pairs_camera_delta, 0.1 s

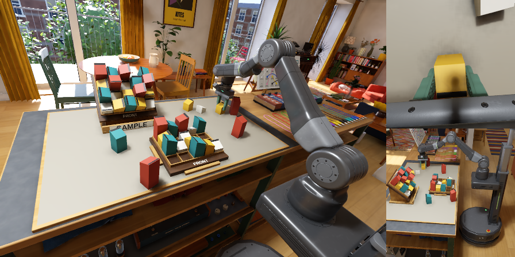R 175 -136 1164, -14 85 51, -64 -47 61, 44. Base. Camera 515, 14 -85 -51

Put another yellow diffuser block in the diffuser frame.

position x=+0 y=-6 z=-4 grip=-11 | base forward=+0 left=+0 turn_left=+0.0
